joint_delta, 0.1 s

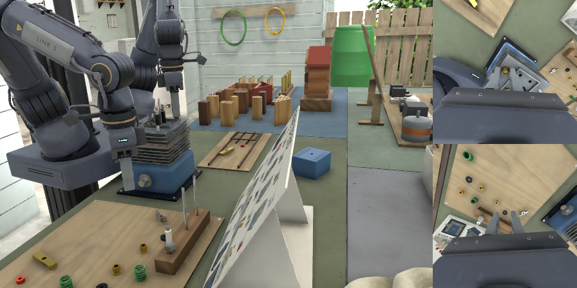R joints 34 25 30 101 -38 60 -32, 445 -317 153, 0 0 -100, -72 69 0, 25. L joints -22 24 20 113 -26 61 -85, 336 27 204, 0 0 -100, 62 -79 0, 20. Torso joints 524. Base. Camera 926 -806 462, -45 82 -34, 88 47 -5

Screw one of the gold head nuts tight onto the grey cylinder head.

L457495447501520491755500 B500500500
